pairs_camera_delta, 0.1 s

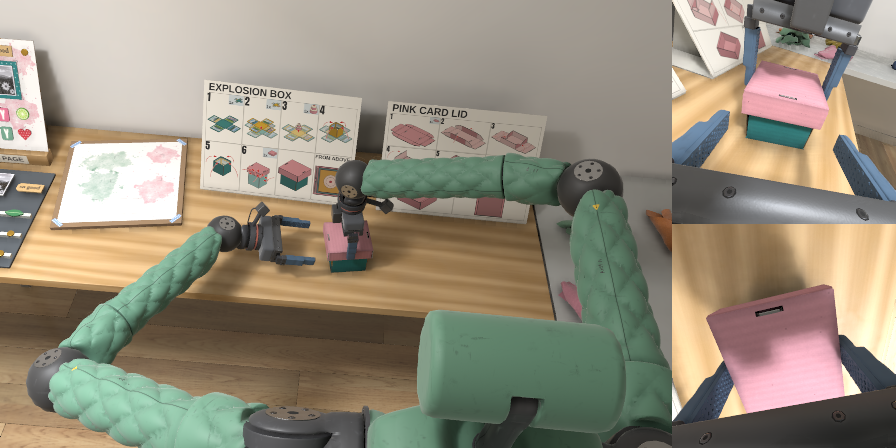R 29 35 1612, -6 66 75, 13 75 -65, 100. L -71 46 1602, 94 11 31, 13 75 -65, 108. Base. Camera 1314, 6 -66 -75

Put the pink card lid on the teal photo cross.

R: position x=+0 y=+2 z=+1 grip=-2 | L: position x=-4 y=-3 z=-3 rotation rx=-0.2 ry=-0.4 rz=+0.4 | base forward=+0 left=+0 turn_left=+0.0
